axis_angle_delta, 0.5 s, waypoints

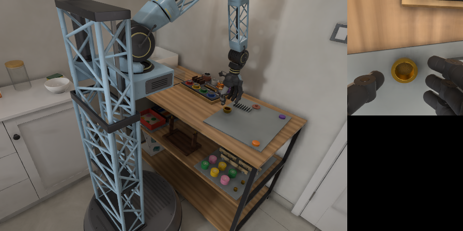R 637 -131 871, 0 1 -100, 99 -11 0, 62, tips 0 -44 176, 30 41 178, 0 42 178, -30 42 178. Base. Camera -413 -721 1499, 59 59 -55, 73 -68 5

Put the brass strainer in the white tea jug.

position: -0.2 -0.8 -5.4; rotation: -0.97 -0.25 0.04 0.5; gripper: 6.3; thumb: 0.0 0.0 0.0; index: 0.0 0.0 0.0; ring: 0.0 0.0 0.0
base: 0.0 0.0 0.0
